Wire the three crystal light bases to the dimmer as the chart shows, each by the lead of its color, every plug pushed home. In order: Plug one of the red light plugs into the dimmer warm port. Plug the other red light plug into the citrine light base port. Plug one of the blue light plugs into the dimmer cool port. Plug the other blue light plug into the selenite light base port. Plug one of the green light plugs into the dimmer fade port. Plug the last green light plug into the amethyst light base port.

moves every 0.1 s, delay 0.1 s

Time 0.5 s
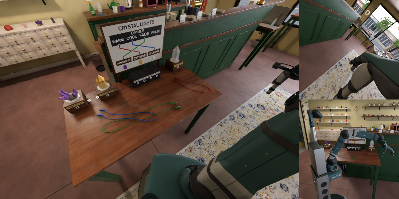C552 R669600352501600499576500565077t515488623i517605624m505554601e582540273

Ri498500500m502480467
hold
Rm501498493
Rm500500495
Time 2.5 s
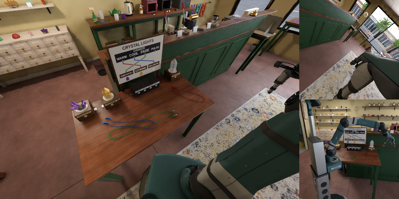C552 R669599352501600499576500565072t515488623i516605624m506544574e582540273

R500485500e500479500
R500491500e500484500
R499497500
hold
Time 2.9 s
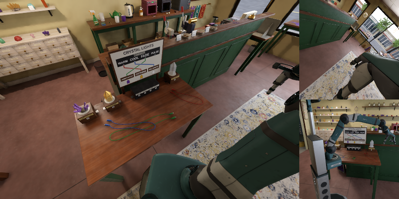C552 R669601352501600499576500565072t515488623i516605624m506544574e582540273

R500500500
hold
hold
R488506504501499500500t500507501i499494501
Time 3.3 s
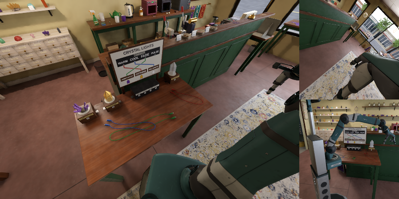C552 R669600352501600499576500565072t515488623i516605624m506544574e582540273

R475512508502498501500t500512501i499489501
R465516511503498501500t500514501i500487501
R460519513503497501500t500511497i500487494
R457520515503497501500t500507497i500494498
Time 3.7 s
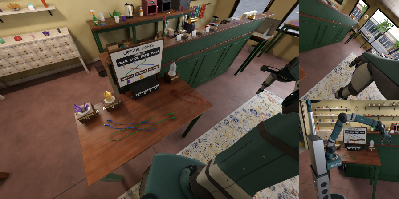C552 R656607356500600503573498568050t515502624i515590624m506544574e576537271

R455521516504497502500t500505494i500496495
R454521516504496502500t500507501i500494501m500500499
R454521516503496502500t500499500i500499497m500500501
R455521516503496502500t500503498i500499500m500500501
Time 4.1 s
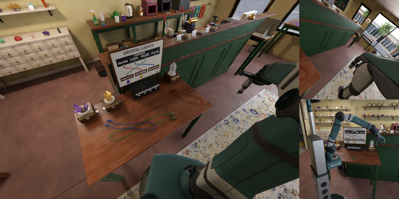C552 R636616363497600509570496572040t515509622i515584622m506544574e569535270

R455521516503495502500t500499497i500503498
R454522516503495503500t498500497
R454522516504495503500t500498499i500501499m500500499
R454521516504495503500
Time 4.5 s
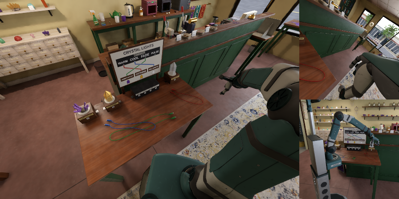C552 R617625369493599513564494576042t515508619i515586620m506544575e565535271

R453521516503495503500
R453521517503494503500
R454522517503494503500
R454521516503495504500
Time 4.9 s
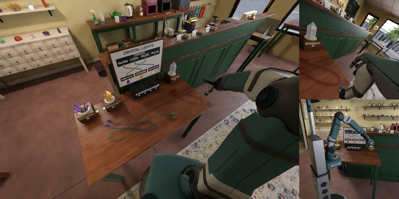C552 R597634376488598517558493581043t516507618i515586619m506544574e563536275

R454521515503495504500t499500500
R454522516503494503500
R453522516503494504500
R453521516503495504500
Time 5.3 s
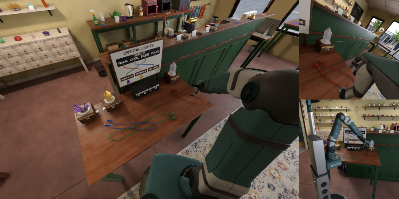C552 R578643383481596519551493586043t515507618i515586619m506544574e560538282

R454521515503495504500
R454521516502495504500
R454521516502495504500
R454522515502495504500
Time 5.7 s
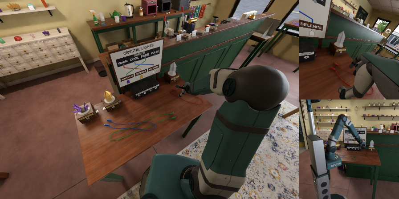C552 R558652390474594521545493589043t515507618i515586619m506544574e556543291

R454521515502495504500
R456520516502495504500
R457520515502496504500
R462518512502497504500
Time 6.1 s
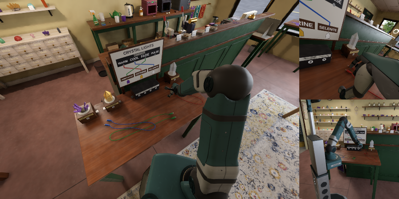C552 R539660396467592521539493592043t515507618i515586619m506544574e550549301

R469515510502497503500
R482509505501498502500
R493503502
hold
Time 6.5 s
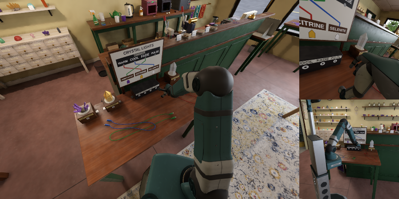C552 R530664399464591521536493593043t515507618i515586619m506544574e547553305

hold
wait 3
R501502500
hold
hold
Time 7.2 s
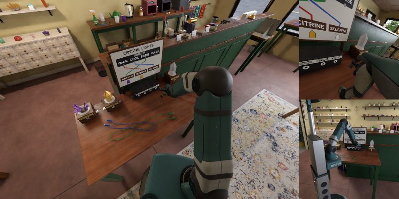C552 R530664399464591521536493593043t515507618i515586619m506544574e547553305

hold
B500500496
B500500483
B500500466
R502501500 B500500451
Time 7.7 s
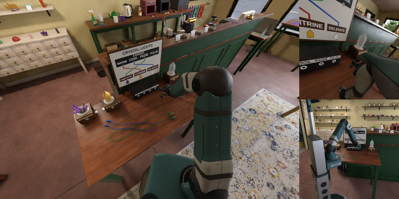C552 R531664399464591521536493593043t515507618i515586619m506544574e547553305

B500500441
B500500436
R500501500 B500500438
R500501500500500500500 B500500445
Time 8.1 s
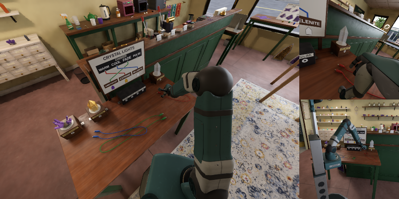C552 R531664399464591521537493593043t515507618i515586619m506544574e549553305

B500500458
B500500474
hold
R499501500
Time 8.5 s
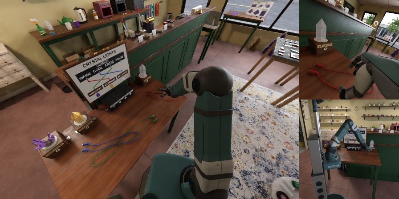C552 R530664399464591521537493593043t515507618i515586619m506544574e547553305

hold
R500501500
hold
hold
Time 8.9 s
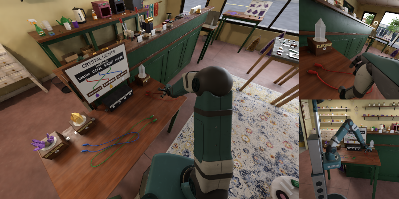C552 R530664399464591521536493593043t515507618i515586619m506544574e547553305

R490507505500498500500
R480513511500497500500
R473518516500496500500
R470519517500495500500
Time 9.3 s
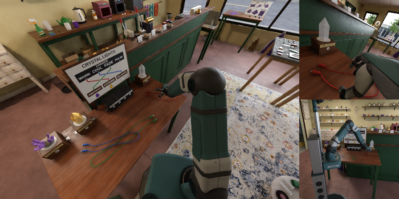C552 R523669403463591519532493594043t515507618i515586619m506544574e544558310

R471518516501495500500
R473517514501496500500
R479514512500497500500
R484510509500498500500
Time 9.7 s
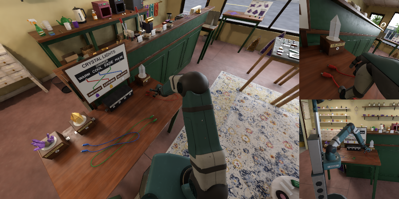C552 R511676409462591517526493596043t515507618i515586619m506544574e539566316

R492505504
R497502501
hold
hold
R491503497497499500500
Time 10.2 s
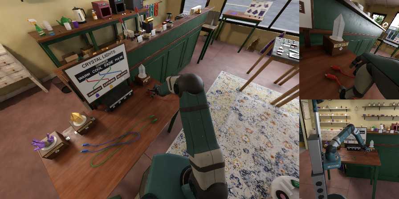C552 R509677411462591517525493597043t515507618i515586619m506544574e538568317

R481505495493497499500
R477507494491496498500
R477508494492497498500
R481512495493497499500
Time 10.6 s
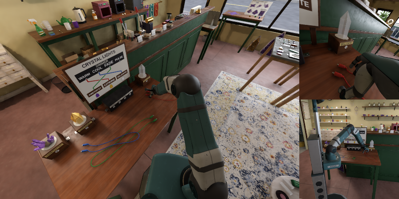C552 R500680408463593504521504598043t515507618i515586619m506544574e533569317

R487514497495498499500
R493514499
R497510500499500500500
R499506500
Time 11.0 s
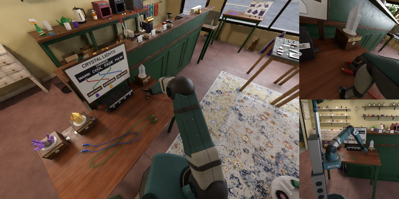C552 R497685407464593499519508598043t515507618i515586619m506544574e531573319

R500503500
hold
R500502500
Rt500503497i499496494
R499504498t501505492i500495492
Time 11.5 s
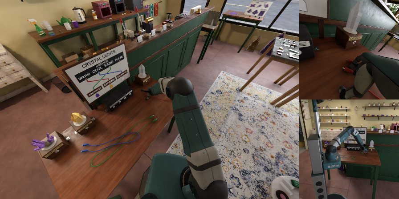C552 R497685407464593499519508598042t515508618i515585618m506544574e531574319

R498505497t500505492
R498505497500499500500t501504493i501496493
R499505497t501505495i501496496
R499505497t501504496i501495497
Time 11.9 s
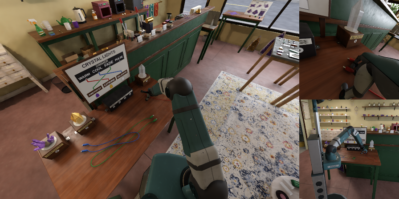C552 R496687406464593499518508598032t516514609i516578608m506544574e531574319

R499505497t500504497i500496499
R500504499t500505499i500495500
R500503502t501505500i501495500
R501502503502499500500i501495500
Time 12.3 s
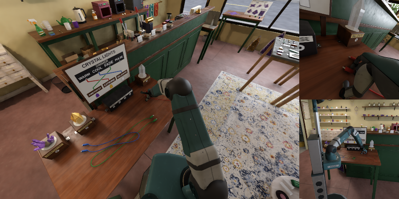C552 R496688405464593499518508598023t516520606i517573608m506544574e530575320

R502502503504498499500t501503500i501495500
R502502503504498499500i500495500
R501503503504498499500i500495500
R501502503t500503500i500495500
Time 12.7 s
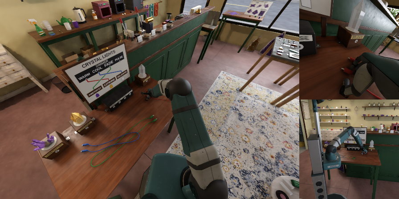C552 R496689407465594503515503599017t517523607i517567608m506544574e531576320

R501502502503499500500t500504500i500495500
R501502502t501504500i501495500
R501501503t501504500i501495500
R501502504t500504500i501495500
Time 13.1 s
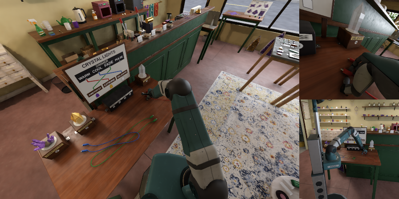C552 R497689408465594505514500599011t518527607i518561608m506543574e531576321

R501502503500500500500t500504500i501495500
Rt499504500i500495500
Rt500504500i500495500
Rt500504500i500497500
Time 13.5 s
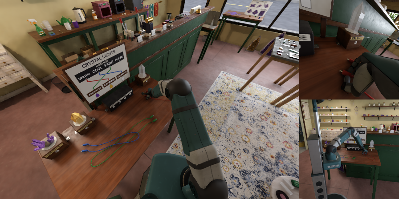C552 R497689409465594505514500599004t518531607i519556608m506543574e531577321

Rt500501499i500498498
Rt500504497i501495496m500500497
Rt501506496i502492495
Rt500504498i501495497m500500497
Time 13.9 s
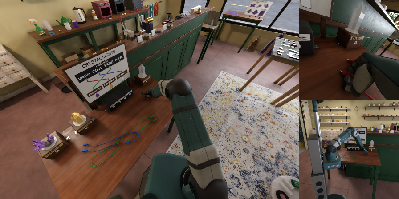C552 R497689409466594505514500599002t518533606i519556607m506544572e531577321

Rt500500499i501497499m500500497
R500499500m500500497
R500492500m500500497
R499484499i500497498m500500497
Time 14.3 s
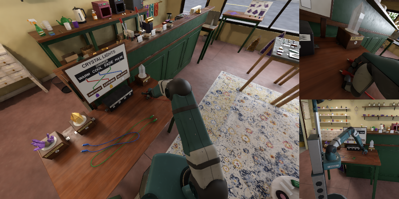C552 R497688409465594505514500599002t518532606i519556608m506544568e531576320

R495478493497502502500
R491477486494504504500m500500497
R485483477492507506500m500501498
R480491471489509507500
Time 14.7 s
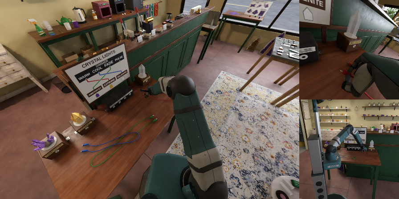C552 R493678403460592501520508598003t518532606i519556608m506544565e530568315

R478497468488509507500
R477499467488510507500t500502499i501496498m500500499
R477499466487510506500
R476500465487510505500
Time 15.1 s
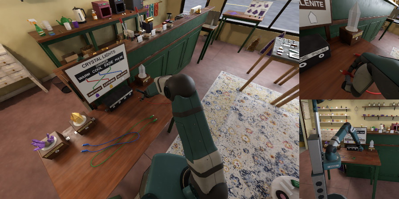C552 R483677388450586491533528590003t518533606i519556608m506544564e526562309

R475500465487511505500t500503499i501495498
R475500464487511504500i501494497m500501499
R475499463488511503500t500504498i501493496
R474499462487511502500t500505497
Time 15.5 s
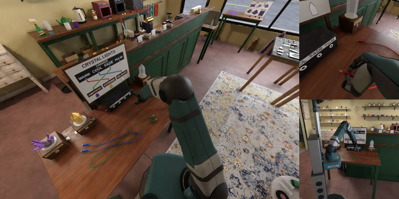C552 R472676372443580485545547576002t518534606i519556608m506545563e522559303

R473499462487511501500
R474500463488511500500t500504497
R477500466490509499500i501492496
R480499471492508498500
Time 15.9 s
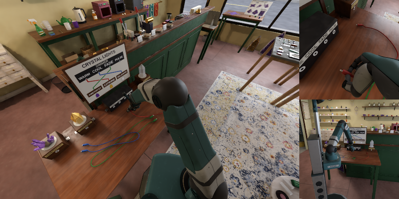C552 R462675356439577481556559559002t518534606i519556608m506545563e516557297

R483499476493506498500t500503498i501493496
R487500482495505498500t500502499i501494497
R493501490t500499499i501496498
R497501497
